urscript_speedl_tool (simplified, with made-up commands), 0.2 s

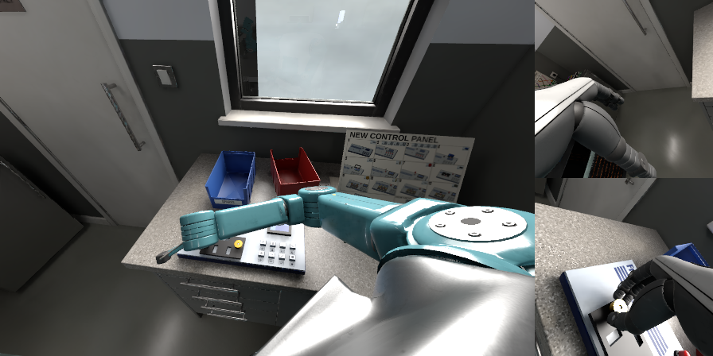R -189 510 295, 0 100 0, -38 0 93, 20, tips 15 28 125, 24 63 125, 6 63 126. L -485 215 30, 0 100 0, 60 0 -80, 96, tips 15 12 123, 21 -106 124, 4 -106 125. Base. Head -37 41. Camera 566, 0 66 75, 100 0 0

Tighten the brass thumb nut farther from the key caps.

right: speedl(in_tool([0.001, 0.002, 0.002, 0.04, 0.01, -2.01]), a=5)
right: rq_move(195)
right: set_thumb([-0.001, -0.011, 0.002])
right: set_index([0.000, 0.005, 0.000])
right: set_middle([0.000, 0.011, 0.002])
left: speedl(in_tool([0.000, 0.000, 0.000, 0.00, 0.00, 0.00]), a=5)
left: rq_move(0)
left: set_thumb([0.000, 0.000, 0.000])
left: set_index([0.000, 0.000, 0.000])
left: set_middle([0.000, 0.000, 0.000])
set_base([0.000, 0.000, 0.00])
set_head([0.00, 0.00])
